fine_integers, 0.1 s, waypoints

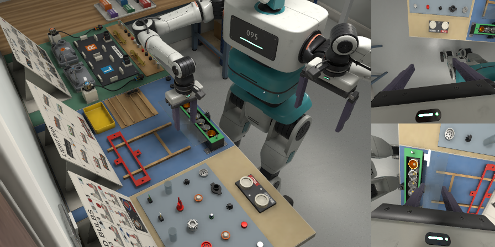R 399 -73 917, 1 0 -100, 98 -21 1, 57. L 241 339 1143, 0 0 -100, 0 -100 0, 128. Base. Camera 1039 650 1908, -46 -52 -72, -73 68 -2
39935,-7337,91741,24398,19706,207,5745,24105,33911,114251,31403,1,6,12800,0,0,0

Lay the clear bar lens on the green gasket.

33156,-5947,92243,24418,19707,75,4754,24040,33843,114213,31410,1,20,12800,-18,3,-3
